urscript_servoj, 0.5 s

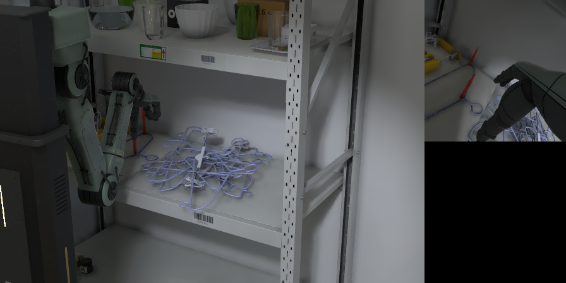R joints -6 15 134 0 -99 5, 594 81 153, 21 8 -97, 98 4 21, 115, tips 19 -12 148, 31 121 150, 8 125 150, -13 48 80. Torso joints 497. Base. Camera -1274 -1101 901, 84 41 -35, 44 -90 -1
servoj([-0.1081, 0.2554, 2.3401, 0.0071, -1.7344, 0.0917])
rq_move(0)
set_thumb([0.019, -0.012, 0.148])
set_index([0.031, 0.121, 0.150])
set_middle([0.008, 0.125, 0.150])
set_ring([-0.013, 0.048, 0.080])
set_torso([0.497])
set_base([0.000, 0.000, 0.0000])

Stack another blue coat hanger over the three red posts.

servoj([-0.0403, 0.1359, 2.4446, -0.3502, -1.7858, 0.2763])
set_index([0.031, 0.125, 0.149])
set_ring([-0.013, 0.048, 0.079])
set_base([0.000, 0.000, 0.0001])
